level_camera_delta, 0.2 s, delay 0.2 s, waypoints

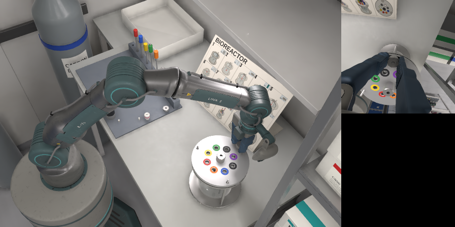R 246 1017 620, 0 100 0, 47 0 -88, 24. Base. Camera 1223, 0 80 60, 100 0 0

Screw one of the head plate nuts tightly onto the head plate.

R499500499500525500490 B500500500
